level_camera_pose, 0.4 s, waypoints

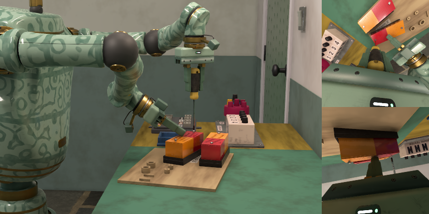R 60 326 1423, 83 56 1, -1 0 100, 0. L 102 199 1474, 1 100 1, -91 1 -41, 31. Base. Camera 414, 0 17 98, 100 0 0
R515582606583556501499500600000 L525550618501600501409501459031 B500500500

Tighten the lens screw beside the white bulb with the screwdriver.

R515584606581558500500500600000 L525550618501600501480501402021
